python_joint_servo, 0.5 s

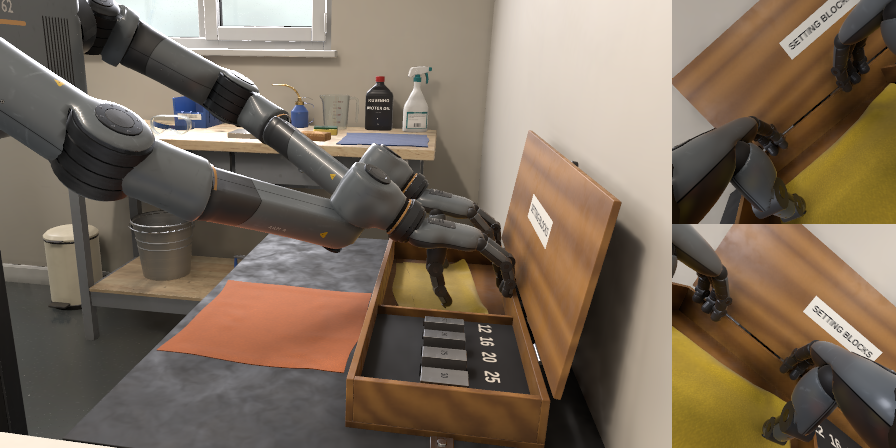R joints 54 10 -65 44 -4 -40 82, 770 -4 41, 35 0 -94, 94 0 35, 68, tips 17 5 123, 27 89 125, 6 90 124, -17 91 121. L joints 52 36 -73 56 7 -22 78, 779 169 36, 34 -4 -94, -93 13 -34, 69, tips 17 -4 123, 27 -89 125, 6 -90 124, -16 -90 121. Torso joints 707. Base. Camera 652 -824 368, -10 96 -27, 99 11 1
right.servo_j([0.950, 0.182, -1.139, 0.762, -0.071, -0.692, 1.436])
right.gripper.move(0.068)
right.move_thumb(0.017, 0.005, 0.123)
right.move_index(0.027, 0.089, 0.125)
right.move_middle(0.006, 0.090, 0.124)
right.move_ring(-0.017, 0.091, 0.121)
left.servo_j([0.911, 0.626, -1.280, 0.986, 0.115, -0.381, 1.369])
left.gripper.move(0.069)
left.move_thumb(0.017, -0.004, 0.123)
left.move_index(0.027, -0.089, 0.125)
left.move_middle(0.006, -0.090, 0.124)
left.move_ring(-0.016, -0.090, 0.121)
torso.move(0.707)
base.move(0.000, 0.000, 0.000)

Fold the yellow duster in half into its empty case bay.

right.servo_j([0.948, 0.300, -1.105, 1.044, 0.038, -0.873, 1.326])
right.gripper.move(0.073)
right.move_thumb(0.017, 0.004, 0.123)
right.move_index(0.027, 0.088, 0.125)
right.move_middle(0.006, 0.100, 0.125)
right.move_ring(-0.017, 0.091, 0.122)
left.servo_j([0.997, 0.790, -1.356, 1.243, 0.278, -0.506, 1.335])
left.gripper.move(0.075)
left.move_thumb(0.017, -0.005, 0.123)
left.move_index(0.028, -0.088, 0.125)
left.move_middle(0.006, -0.100, 0.124)
left.move_ring(-0.017, -0.090, 0.121)
base.move(0.000, 0.000, -0.001)
